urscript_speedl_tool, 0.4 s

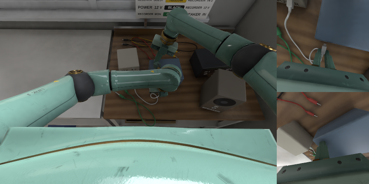R 92 529 415, -27 95 -17, 93 21 -28, 0. L 101 582 270, -2 98 22, 100 0 8, 13. Base. Head 0 66. Camera 1409, 0 91 41, 100 0 0

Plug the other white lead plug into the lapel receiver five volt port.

speedl(in_tool([0.000, 0.000, 0.000, 0.00, 0.00, 0.00]), a=5) # right
rq_move(255) # right
speedl(in_tool([0.012, 0.001, 0.002, 0.00, 0.00, 0.00]), a=5) # left
rq_move(255) # left
set_base([0.000, 0.000, 0.000])
set_head([0.00, 0.00])
